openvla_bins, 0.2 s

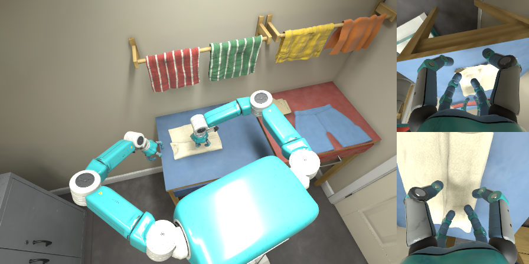R 12 57 1161, 4 44 90, -44 81 -38, 51, tips 0 -53 123, 31 0 123, 0 12 123, -32 0 123. L -215 112 1134, 34 37 87, -74 -46 49, 52, tips 0 53 123, 31 0 123, 0 -12 123, -32 0 123. Base. Camera 1868, -5 -56 -83

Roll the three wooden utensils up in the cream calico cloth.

123 132 129 116 135 138 104 128 128 128 128 128 128 128 128 128 128 128 128 120 133 130 118 141 111 104 128 128 128 128 128 128 128 128 128 128 128 128 128 128 128
